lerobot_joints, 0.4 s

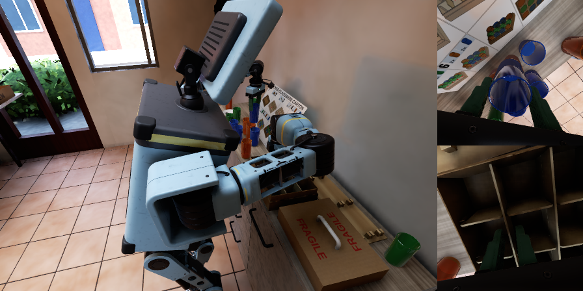R joints 113 -5 -103 80 97 -77 -93, 432 106 74, 1 1 -100, -4 -100 -1, 18. L joints 121 72 -90 99 -84 101 -29, 452 442 209, 1 0 -100, -84 -54 0, 54. Torso joints 467. Base. Camera 26 -582 689, 17 81 -56, 97 -23 -3
{"right_j1.pos": 113.4, "right_j2.pos": -5.4, "right_j3.pos": -103.4, "right_j4.pos": 79.8, "right_j5.pos": 97.0, "right_j6.pos": -76.7, "right_j7.pos": -93.5, "right_grip.pos": 16, "left_j1.pos": 120.9, "left_j2.pos": 71.6, "left_j3.pos": -89.6, "left_j4.pos": 99.3, "left_j5.pos": -84.3, "left_j6.pos": 100.8, "left_j7.pos": -29.2, "left_grip.pos": 49, "t1.pos": 466.9, "forward.pos": 0.0, "left.pos": 0.0, "turn_left.pos": 0.0}

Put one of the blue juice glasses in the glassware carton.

{"right_j1.pos": 120.7, "right_j2.pos": -1.5, "right_j3.pos": -97.5, "right_j4.pos": 83.4, "right_j5.pos": 102.9, "right_j6.pos": -83.3, "right_j7.pos": -94.1, "right_grip.pos": 16, "left_j1.pos": 120.6, "left_j2.pos": 61.1, "left_j3.pos": -89.4, "left_j4.pos": 104.6, "left_j5.pos": -81.5, "left_j6.pos": 99.1, "left_j7.pos": -10.5, "left_grip.pos": 43, "t1.pos": 467.9, "forward.pos": 0.0, "left.pos": -0.1, "turn_left.pos": 0.0}
